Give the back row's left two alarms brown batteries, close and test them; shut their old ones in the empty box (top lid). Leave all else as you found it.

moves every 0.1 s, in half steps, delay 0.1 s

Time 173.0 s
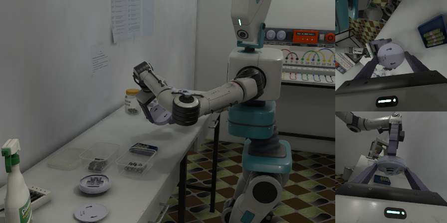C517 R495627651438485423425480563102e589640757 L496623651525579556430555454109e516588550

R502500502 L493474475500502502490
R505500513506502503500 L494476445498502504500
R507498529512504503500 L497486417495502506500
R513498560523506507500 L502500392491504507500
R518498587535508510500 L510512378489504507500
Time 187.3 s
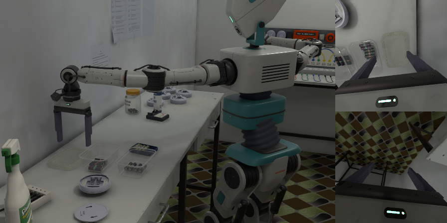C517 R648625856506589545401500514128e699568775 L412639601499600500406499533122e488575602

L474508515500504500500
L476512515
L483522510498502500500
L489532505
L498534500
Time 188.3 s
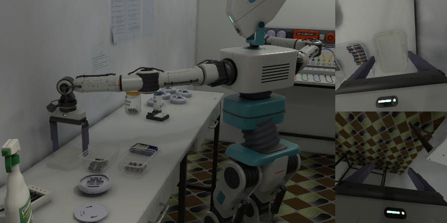C517 R648625856506589545401500514128e699568775 L408651604500600500407500536123e483579610

L502508500
L494506503
L490506503
L492504503
hold
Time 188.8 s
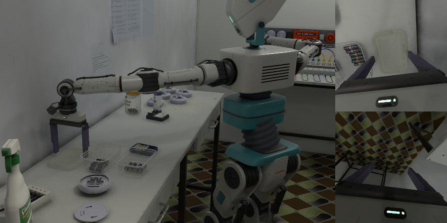C517 R648625856506589545401500514128e699568775 L408653604500600500407500536123e483579610

L498500502
hold
hold
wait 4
L498506498
L498512498
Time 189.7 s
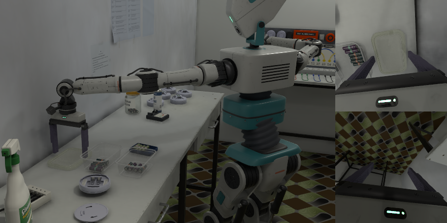C517 R648625856506589545401500514128e699568775 L407653604500600500407500536123e482580611

L500514500
L500510500500500500496
hold
L500502500
L500502500500500500496
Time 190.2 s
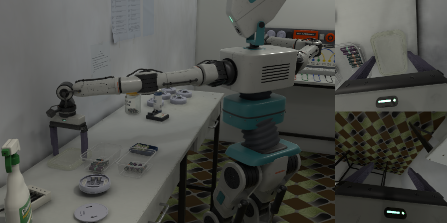C517 R648625856506589545401500514128e699568775 L407655604500600500407500536119e482581612

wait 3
L500500500500500500496
hold
hold
L500490500
L500474500
L500454500
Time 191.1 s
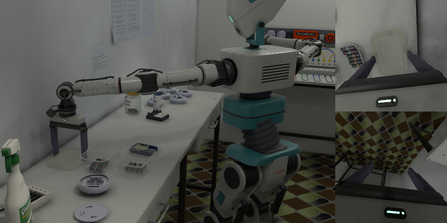C517 R648625856506589545401500514128e699568775 L407655604500600500407500536117e482581612

L502438500
L506430499
L513434495
L532450487
L555468480
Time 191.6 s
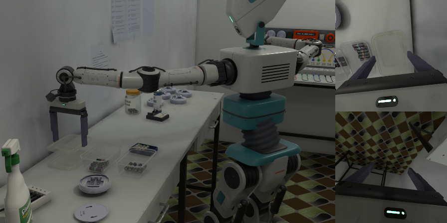C517 R648625856506589545401500514128e699568775 L408639603500600500407500536117e483577609

L580486473
L598500471e591470408
L606508470502498498500
L606510470
L606510468
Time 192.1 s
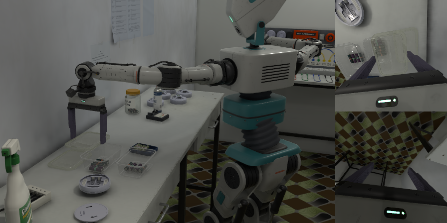C517 R648625856506589545401500514128e699568775 L430635596499600499406499535117e505569586

L606508468
L606508468
L604508467
L596508471
L585506475e582514483
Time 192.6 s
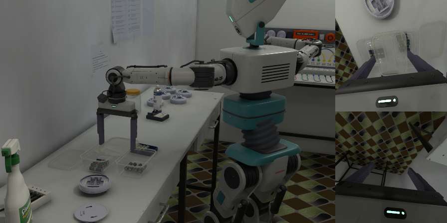C517 R648625856506589545401500514128e699568775 L458637588499600499406499535117e533566574

L558504484500502498500e550574486
Re500504500 L529502491500504498500e515638494
L515502494500500498500e485666510
L511502495500496498500e482614516
Le491536507
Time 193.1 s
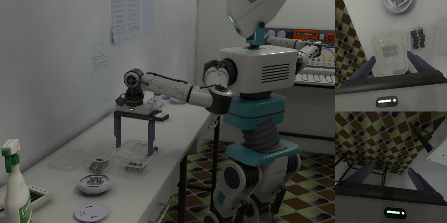C517 R647625856506589545401500514128e699569775 L472638584499600500407499536117e544590572

hold
L500500498e504484496
hold
hold
hold
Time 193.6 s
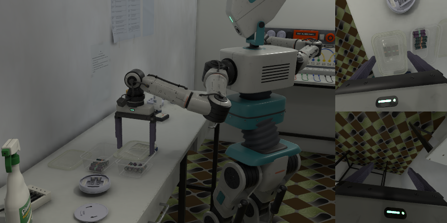C517 R648625856506589545401500514128e699569775 L473638583500600500406500535117e544593572

hold
L498500502
L497500506 B497500500
L495500509 B494500500
L490500513 B491500500
L488500519 B489500500
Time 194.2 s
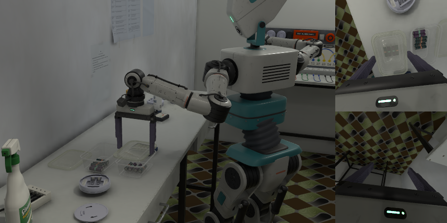C517 R648625855506589545401500514128e699569774 L473638583500600500406500534117e544593571

L485500523 B487500500
L485500523 B486500500
L487500523 B486500500
L488500521 B488500500
L490500517 B490500500
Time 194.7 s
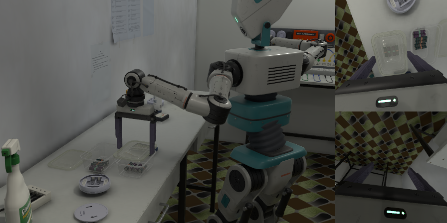C517 R652625848506589545401500514128e703569768 L473638583500600500406500535117e543593566

L492500513e490506503 B493500500
L495500508 B496500500
hold
hold
hold
